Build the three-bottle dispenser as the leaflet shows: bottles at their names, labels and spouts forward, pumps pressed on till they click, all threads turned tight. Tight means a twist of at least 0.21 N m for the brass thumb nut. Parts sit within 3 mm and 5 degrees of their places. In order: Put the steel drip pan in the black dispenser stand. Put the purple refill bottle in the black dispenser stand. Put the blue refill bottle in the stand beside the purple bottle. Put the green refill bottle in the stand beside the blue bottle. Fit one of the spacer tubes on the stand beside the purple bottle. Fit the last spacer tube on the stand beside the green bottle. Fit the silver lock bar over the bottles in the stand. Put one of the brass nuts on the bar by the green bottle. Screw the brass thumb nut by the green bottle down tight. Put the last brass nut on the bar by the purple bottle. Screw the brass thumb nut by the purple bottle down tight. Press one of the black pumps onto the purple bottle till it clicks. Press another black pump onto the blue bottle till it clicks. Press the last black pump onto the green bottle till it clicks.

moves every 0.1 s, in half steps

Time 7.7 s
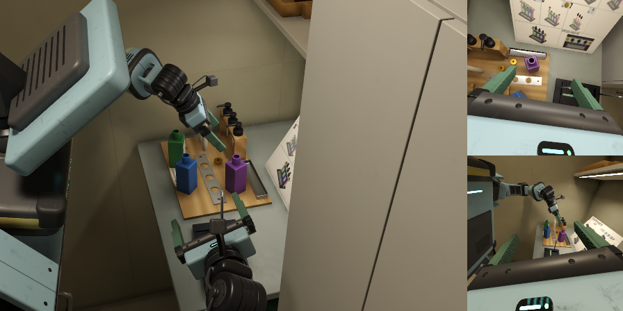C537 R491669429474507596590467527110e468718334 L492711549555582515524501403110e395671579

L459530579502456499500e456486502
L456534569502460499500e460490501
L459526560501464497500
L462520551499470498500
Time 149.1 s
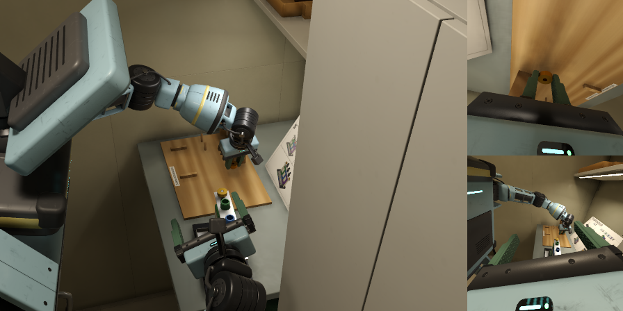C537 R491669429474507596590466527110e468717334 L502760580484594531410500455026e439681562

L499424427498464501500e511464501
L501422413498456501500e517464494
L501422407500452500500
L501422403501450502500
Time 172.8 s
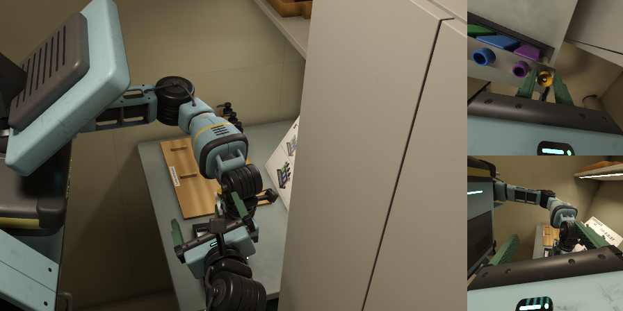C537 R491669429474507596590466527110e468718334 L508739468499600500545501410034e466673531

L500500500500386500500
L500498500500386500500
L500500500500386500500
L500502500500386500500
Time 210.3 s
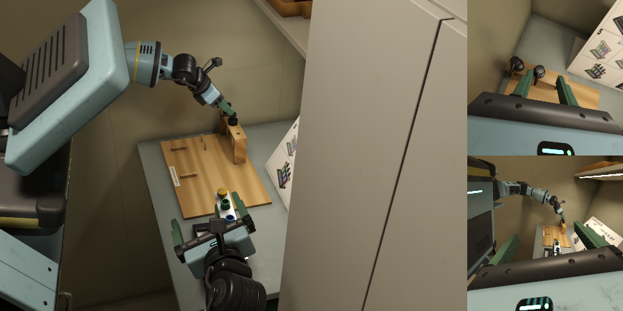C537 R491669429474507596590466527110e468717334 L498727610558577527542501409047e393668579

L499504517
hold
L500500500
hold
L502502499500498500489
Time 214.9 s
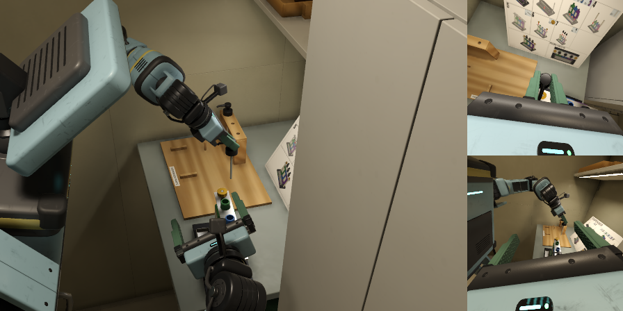C537 R491669429474507596590466527110e468718334 L504704525560576525537501407020e420657573

L500504386500502500500e592480453
L501508390e592484446
L501510401498502501500e583492445
L501508415e567494448
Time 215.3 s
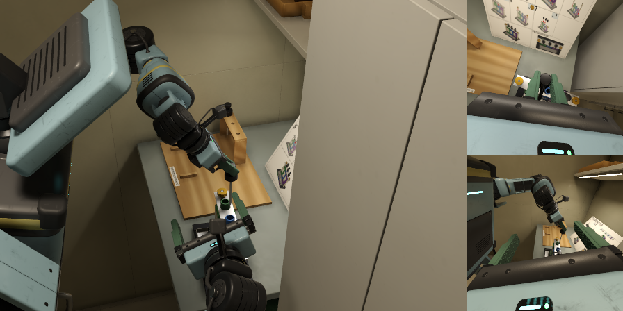C537 R491669429474507596590466527110e468718334 L504705502560576524536500407020e440654561

L499506441500502500500
L501504464
L501506483
hold
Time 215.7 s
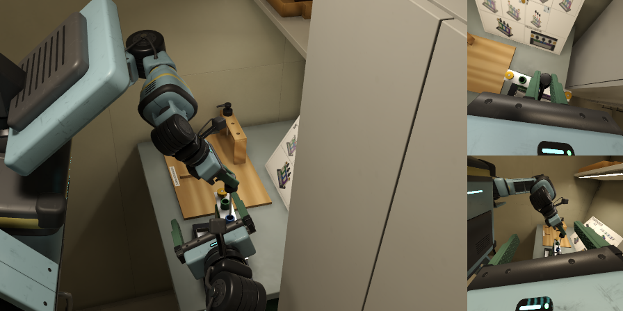C537 R491669429474507596590466527110e468717334 L504706495561576523535501406020e447653555

hold
hold
L498506501500502500500
L498512501
L498526501500502500500
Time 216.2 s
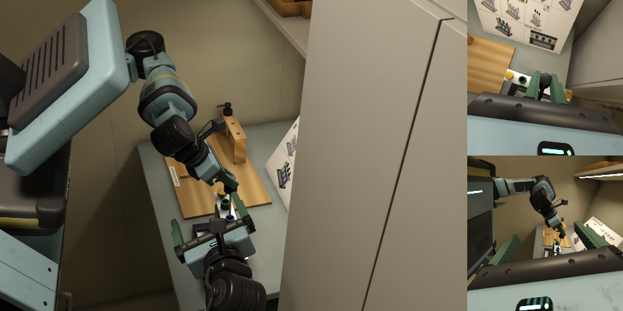C537 R491669429474507596590466527110e468717334 L504707495561576523534501406020e447654555

L500540500
L500556500
L500568500e509532497
L499566498
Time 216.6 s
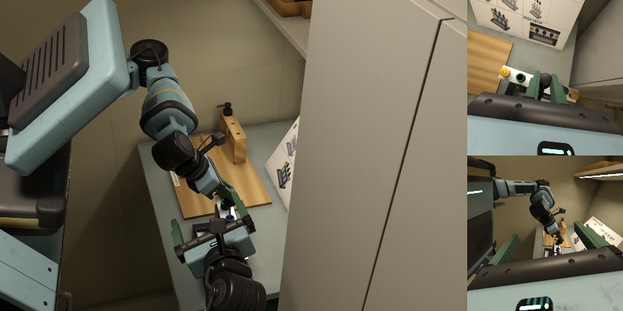C537 R491669429474507596590466527110e468717334 L504717495561576523534501406020e449661555

L499556498
L500540500
L500526500
L498512501
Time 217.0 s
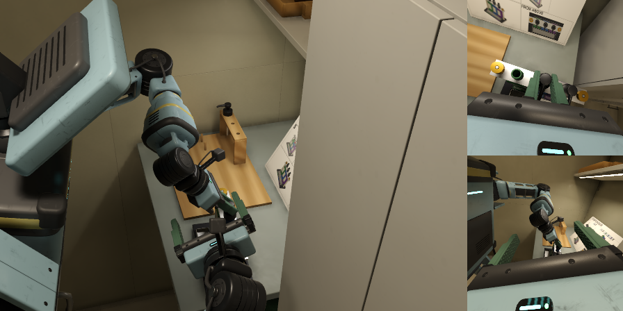C537 R491669429474507596590466527110e468717334 L503729495561576523534501406021e450666554

L500504500500502500500
L500500500
hold
L500500500
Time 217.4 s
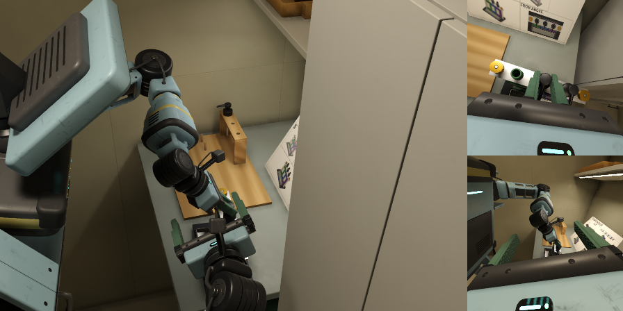C537 R491669429474507596590466527110e468718334 L503729495561576522533501406021e450667554

L500506500
L500512500
L500516500
L500516500
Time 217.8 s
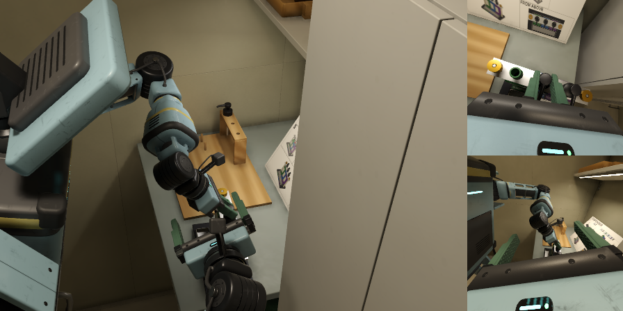C537 R491669429474507596590466527110e468718334 L503732495561576522533501406021e450668554

L500518500
L500520500e503506497
L499526503e503508497
L499532503e502514499
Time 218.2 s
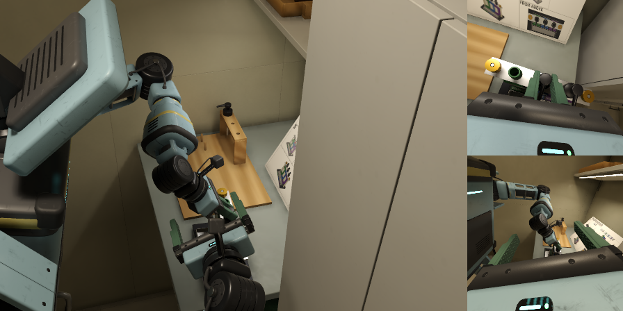C537 R490669429474507596590466527110e468717334 L504733495563574523533500406021e450669554

L497538503e502518499
L497544503e501520497
hold
L497542505
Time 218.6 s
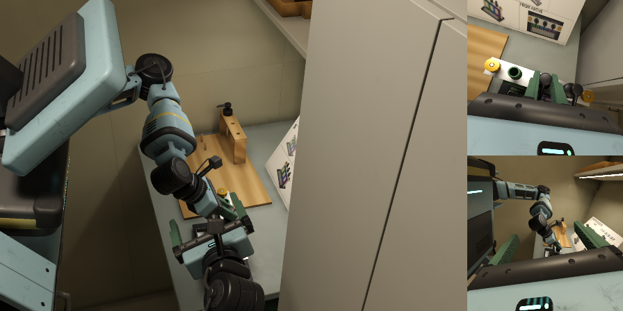C537 R490669429474507596590466527110e468718334 L504733495564573523533500406021e450669553

L497530503
L499514503
L498504501
L498498501
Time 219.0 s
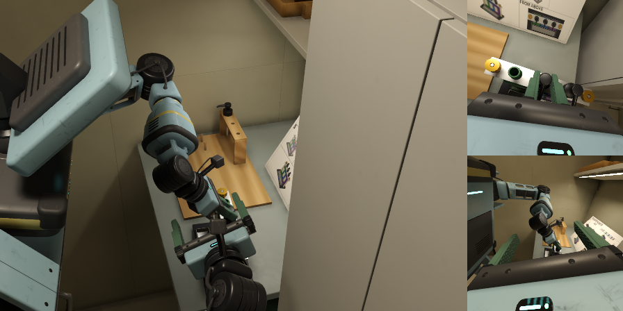C537 R491669429474507596590466527110e468718334 L504733495562575522533501406021e450669554

L498496501
hold
hold
hold
hold
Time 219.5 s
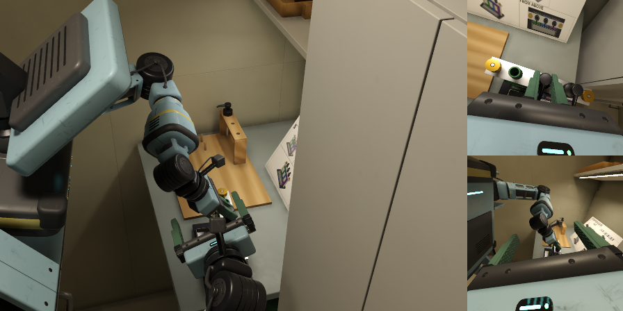C537 R491669429474507596590466527110e468717334 L503733495561576522533501406021e450669554

L500498500500500500517
hold
L493494498
L489488497
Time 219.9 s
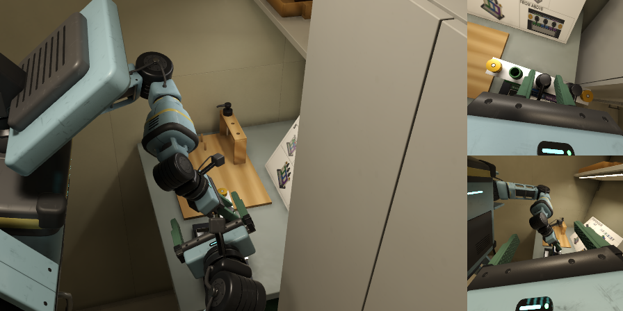C537 R491669429474507596590466527110e468717334 L503732495562576522533500406038e450668554

L486474503
L482464510e487474513
L480456528500498500500e471468527
L483454550500498500504e449472542
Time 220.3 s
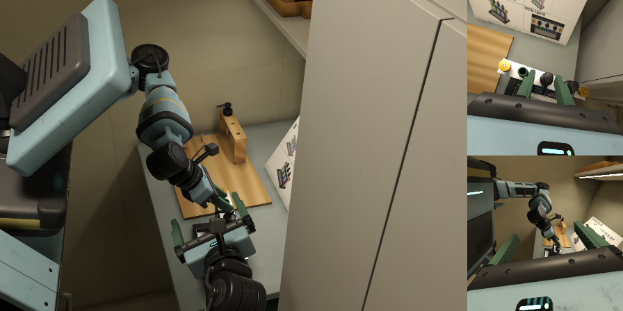C537 R491669429474507596590466527110e468718334 L499724498561576522534500406038e446663558

L488460578500498500500e424478557
L492472597e405488563
L495480607500498500500e396498560
L495486611e394504548
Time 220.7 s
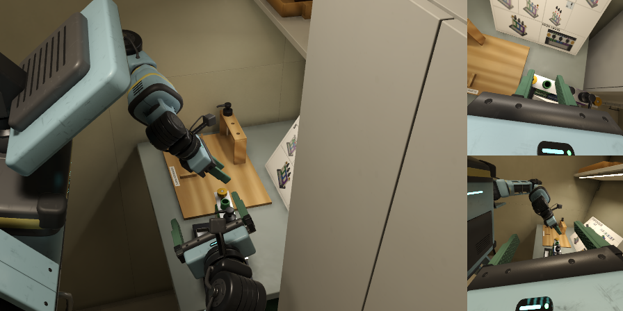C537 R491669429474507596590466527110e468717334 L498716518561576523535500406042e426660571

L495494613501498502500
L498496614500496500503
L496502615
L496502615
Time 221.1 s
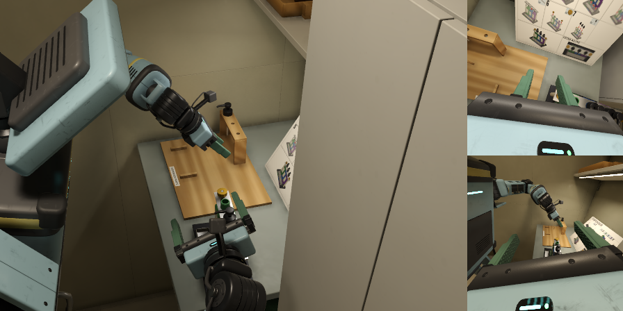C537 R491669429474507596590466527110e468718334 L496716543560576524537500407045e404663578

L496500615502498499500
L496500615502496499500
L496502615
L495504613500498500500
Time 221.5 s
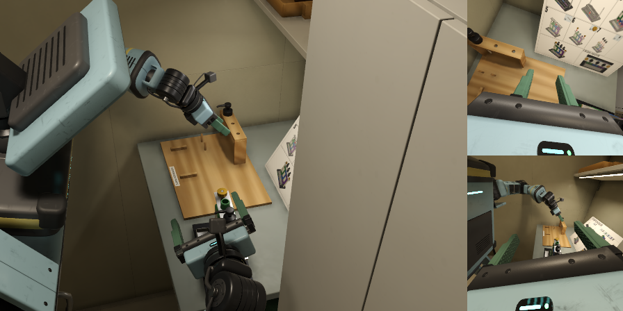C537 R491669429474507596590466527110e468718334 L495716569560576525538501408045e390666579

L495510613
L497516613500496500500
L497522613
L497526611
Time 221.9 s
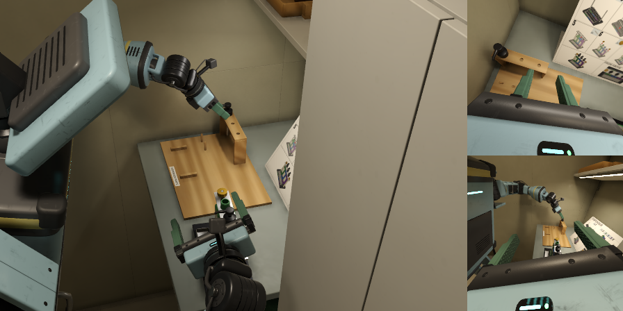C537 R491669429474507596590466527110e468718334 L495719594559576526540500408045e386667579

L495528611502498499500
L496528609502496499500
L496524596e524494503
L497520581
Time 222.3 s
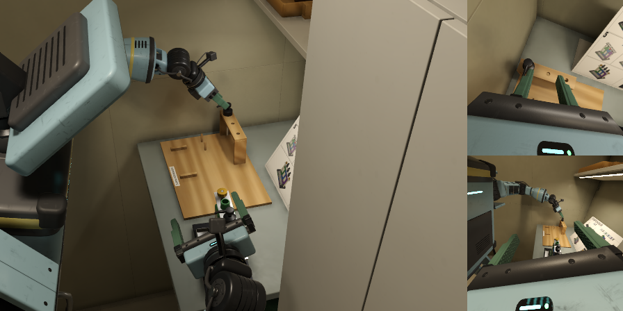C537 R491669429474507596590466527110e468718334 L493726617559576527541501409045e389668579

L499512559
L497514537500498500500
L500504519
hold
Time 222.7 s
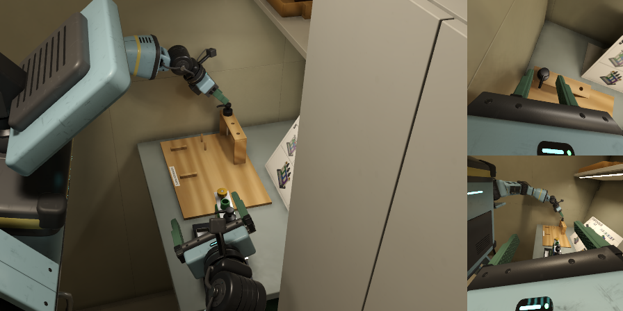C537 R491669429474507596590466527110e468718334 L493728627559576528542500409045e393667579

hold
hold
L504510501500500500491
L509522503
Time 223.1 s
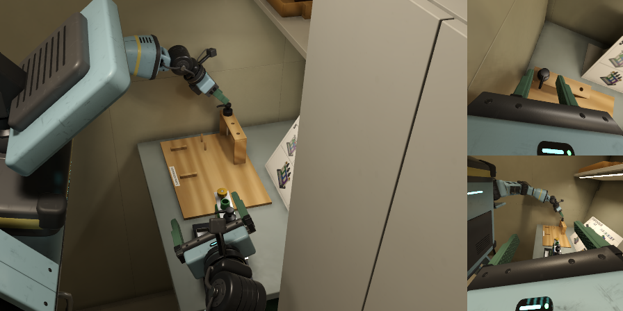C537 R491669429474507596590466527110e468718334 L493728627559576528542500409040e394667579

L515532506
L519536506
L517534507
L515526506
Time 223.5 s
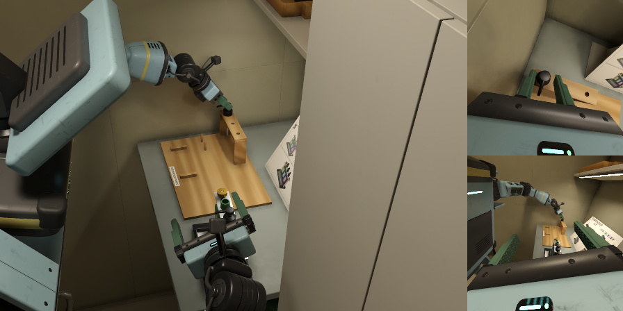C537 R491669429474507596590466527110e468718334 L497735628559576528542501409036e400669579

L509516503
L505508503
L503504501
hold
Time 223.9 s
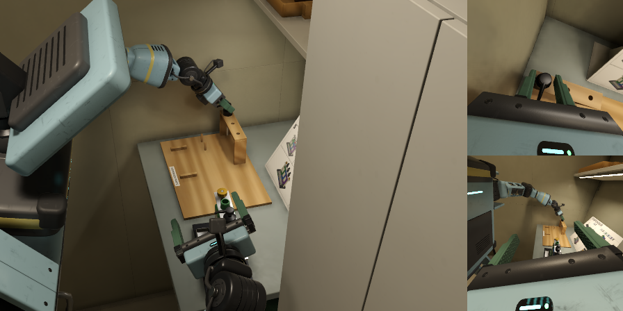C537 R491669429474507596590466527110e468718334 L498738629559576528542501409036e403670578

hold
L500500500501500502464
hold
L500500500500500500500
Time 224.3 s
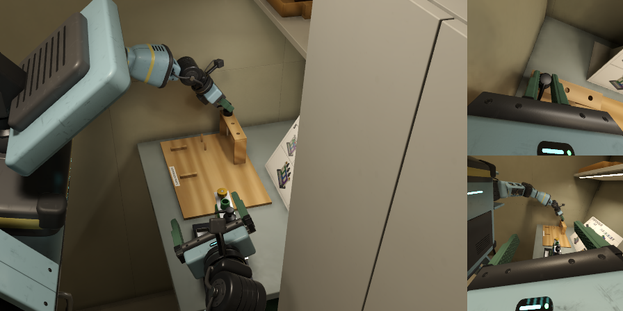C537 R491669429474507596590466527110e468718334 L498738629559576528542501409022e403670578

hold
hold
hold
L500492500
L498478501
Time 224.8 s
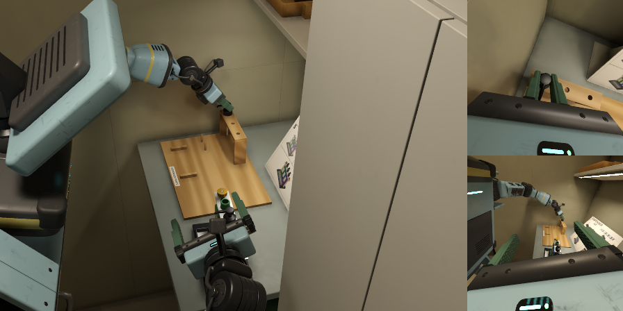C537 R491669429474507596590466527110e468718334 L498737629559576528542501409020e403670578

L500458500
L500444500
L500428500
L500418500
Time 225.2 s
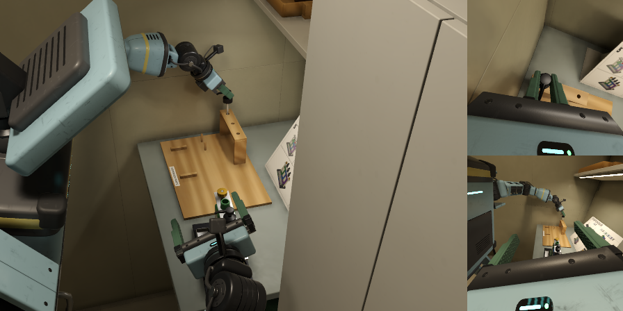C537 R491669429474507596590466527110e468718334 L498723629559576528542501409020e399667579

L499416498
L499420490
L501432472500502500500
L503446451
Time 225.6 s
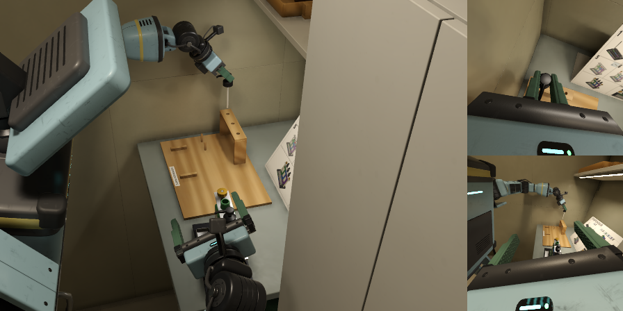C537 R491669429474507596590466527110e468718334 L498707624559576528542501409020e396664579

L501466426500502500500
L501482407
L501494394500502500500
L503500387
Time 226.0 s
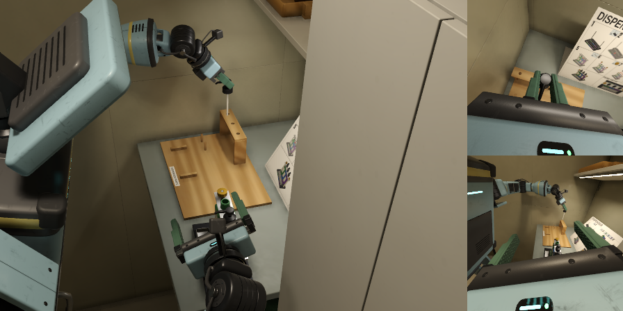C537 R491669429474507596590466527110e468718334 L499703603559576527541501409020e390664579

L503502387500504500500
L502502386e503494501
L500500386498502501500e511488501
L502500386498502501500
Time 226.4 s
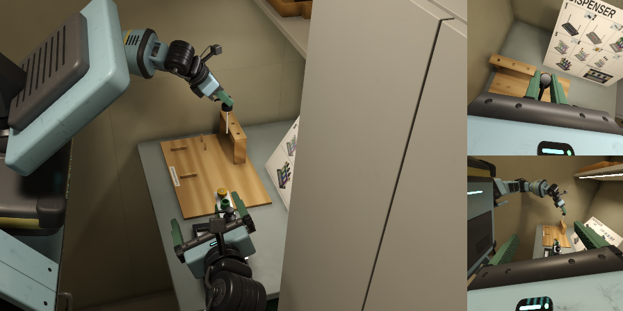C537 R491669429474507596590466527110e468717334 L499703578560576526539501408020e390664579

L502504386
L503502387498504501500
L501502388
L501504388500502500500e558476491
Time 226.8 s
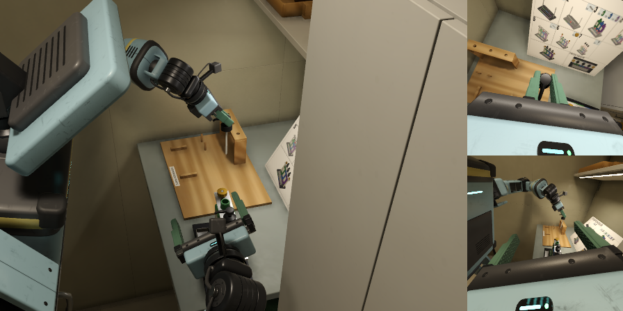C537 R491669429474507596590466527110e468718334 L499704553561576525537501407020e398661579

L503504387500502500500
L503504387
L501510388498502501500
L501508390500504500500e590474466
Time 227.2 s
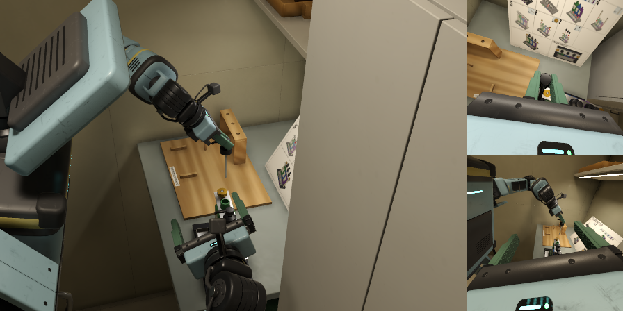C537 R491669429474507596590466527110e468717334 L500705528561576524536500407020e415656575

L501506401
L501504415
L501504439
L501504464
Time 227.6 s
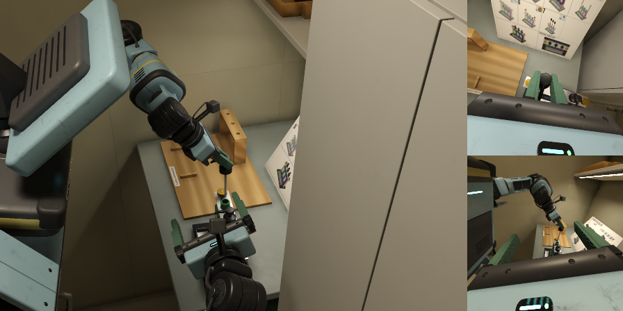C537 R491669429474507596590466527110e468717334 L500706511561575524535501406020e431652567

L501502483498502501500
hold
hold
hold
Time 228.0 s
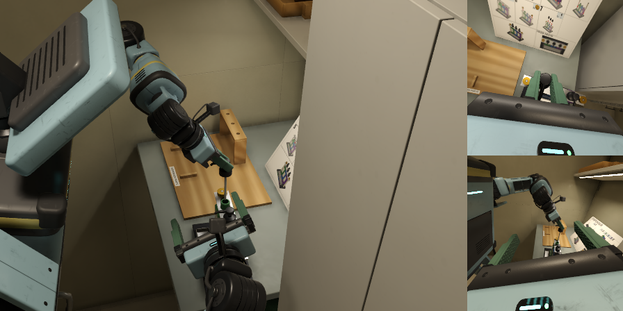C537 R491669429474507596590466527110e468718334 L500706510561576522534500406020e433652566

L500506500
L500512500
L500526500
L501542502502502499500e506516500
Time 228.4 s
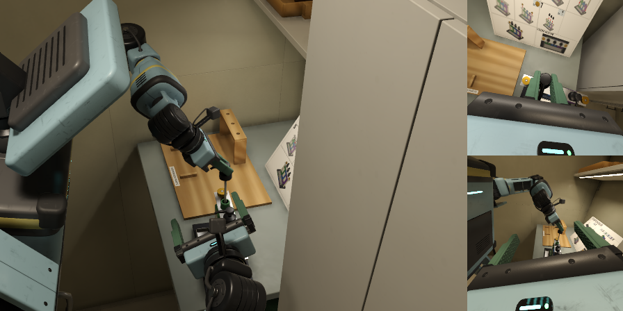C537 R491669429474507596590466527110e468718334 L500710510561576523534501406020e434654566

L501558502e508522499
L500566500e510530499
L498564501e509532497
L497558499e509530497
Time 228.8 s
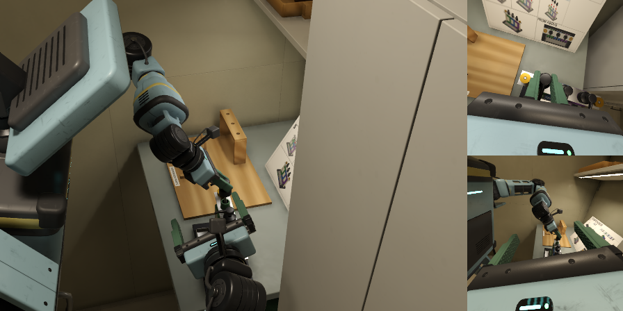C537 R491669429474507596590466527110e468717334 L500724510562575523534501406021e436660565

L499540498
L500526500
L500512500
hold
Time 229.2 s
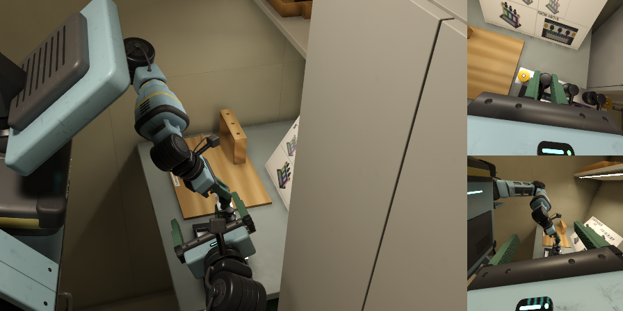C537 R491669429474507596590466527110e468717334 L500729510562575523533501406021e437664565

hold
L500506500
L500512500
L500516500
L500516500
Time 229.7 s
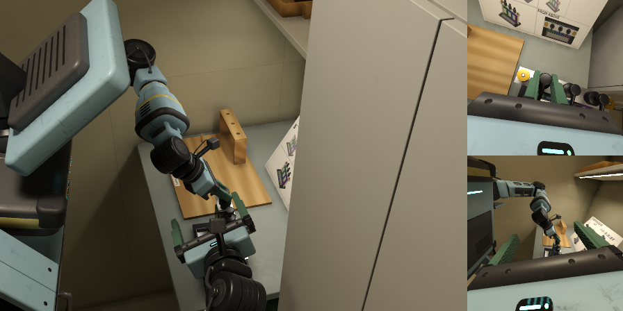C537 R491669429474507596590466527110e468717334 L500731510562575523534501406021e437665565

L500518500
L501520502
L499526503
L499534503
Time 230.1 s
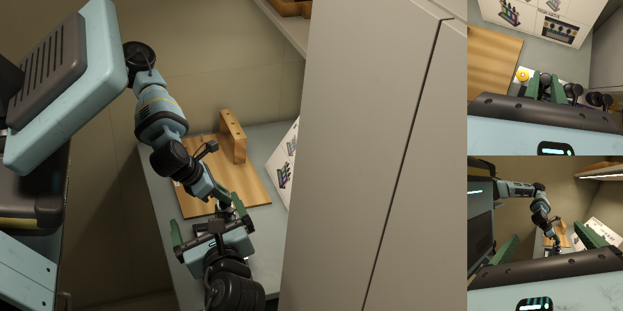C537 R490669429474507596590466527110e468717334 L500733510563574523534501406021e437666564

L499540503
L497544503e506512498
L497546503497500509500
L497542503
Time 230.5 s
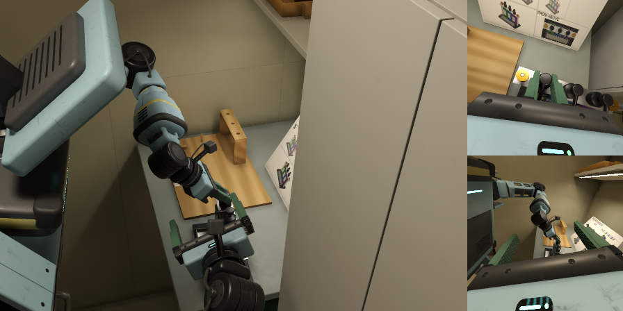C537 R490669429474507596590466527110e468718334 L500733510565572524534501406021e438667564

L499530503
L498516501
L498506501
L498498501
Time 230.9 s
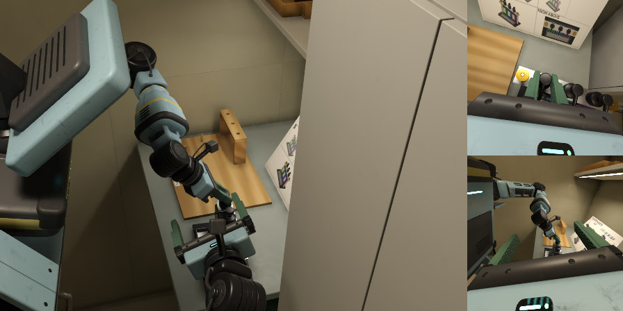C537 R491669429474507596590466527110e468718334 L500733510563574523534501406021e438666565

L500496500
hold
hold
hold
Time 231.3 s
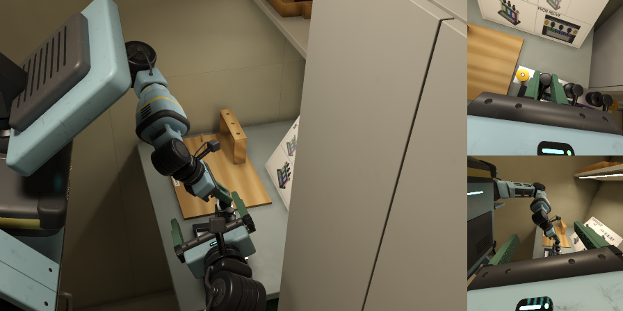C537 R491669429474507596590466527110e468717334 L500733510562576523534501406021e437666565

hold
L499498498500500500517
L497498499
L495494497
L491490499501500502507
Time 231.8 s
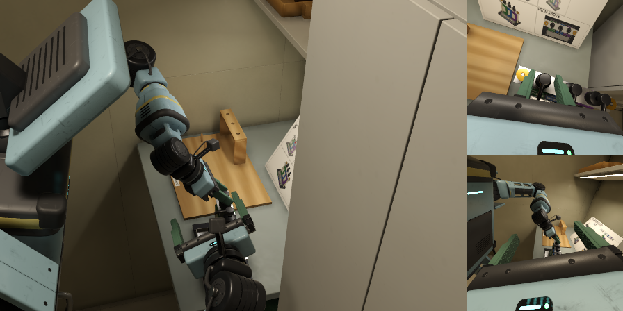C537 R491669429474507596590466527110e468717334 L500732510562575523534501406038e437666565

L485480499
L477472499499504503514e484478509
L465468503496512508500
L456468513497520516500
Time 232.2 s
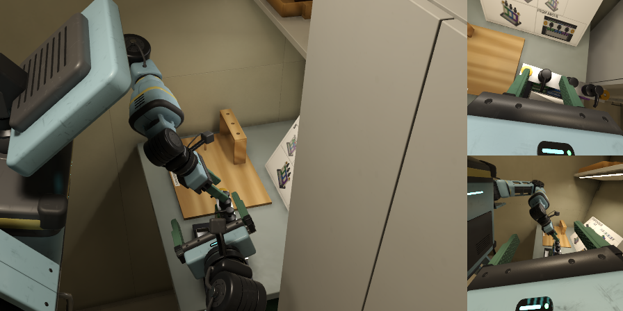C537 R491669429474507596590466527110e468718334 L495726510560577519529501404059e433661568

L446474526497532524500
L437484538497542528500
L437488540497542528500
L446490535499538528500
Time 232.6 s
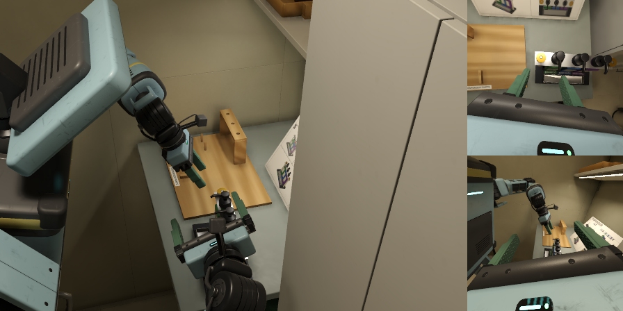C537 R491669429474507596590466527110e468718334 L482721517547588502502501400059e410659576

L462494525501528521500
L475496515500518513500
L487500506500510506500
L497500503
